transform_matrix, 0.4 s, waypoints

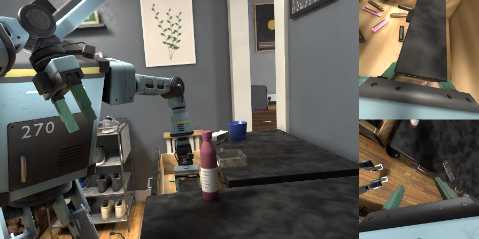R 428 -85 1106, 32 18 -93, 95 -5 32, 80. L 212 480 687, 51 -52 -69, -71 -70 1, 80. Camera 954 -360 1178, -67 73 -15, 75 66 -7
right matrix: -0.012 0.946 0.324 0.428 0.982 -0.050 0.181 -0.085 0.188 0.320 -0.929 1.106; gripper: 0.080
left matrix: 0.490 -0.709 0.507 0.212 -0.483 -0.705 -0.519 0.480 0.726 0.009 -0.688 0.687; gripper: 0.080

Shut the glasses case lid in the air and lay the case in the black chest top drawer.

left matrix: 0.490 -0.709 0.507 0.212 -0.484 -0.705 -0.519 0.480 0.725 0.009 -0.688 0.687; gripper: 0.102
